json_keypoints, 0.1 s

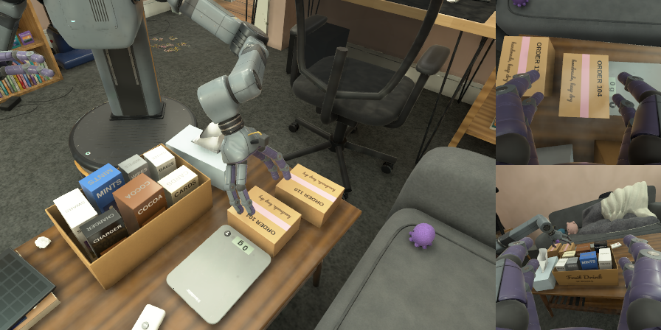R 544 -74 343, 58 81 -7, 79 -58 -22, 151, tips 22 -87 176, 22 87 176, -22 87 176, -22 -87 176. L 722 519 127, 40 40 -82, 72 -69 1, 135, tips 22 77 176, 22 -77 177, -22 -77 177, -22 76 177. Camera 1269 421 755, -72 7 -70, 8 100 2
{"right": {"points": [474.7, -171.2, 351.1, 476.9, -24.1, 361.7, 611.4, -123.2, 323.8], "thumb": [22.1, -87.4, 176.0], "index": [22.1, 87.2, 176.1], "middle": [-22.1, 87.2, 176.1], "ring": [-22.1, -87.2, 176.1]}, "left": {"points": [674.2, 470.3, 226.3, 777.7, 465.2, 128.0, 665.9, 572.3, 126.6], "thumb": [22.1, 77.4, 176.3], "index": [22.1, -76.6, 176.8], "middle": [-22.1, -76.7, 177.1], "ring": [-22.1, 76.4, 176.6]}}

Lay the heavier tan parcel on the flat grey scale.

{"right": {"points": [474.5, -170.7, 351.5, 476.7, -23.7, 362.0, 611.2, -122.8, 324.2]}, "left": {"points": [633.6, 496.3, 231.6, 742.9, 496.0, 138.4, 628.1, 604.6, 137.4], "thumb": [22.1, 78.7, 175.9], "index": [22.1, -78.8, 176.0], "middle": [-22.1, -78.3, 175.8], "ring": [-22.1, 78.5, 175.8]}}
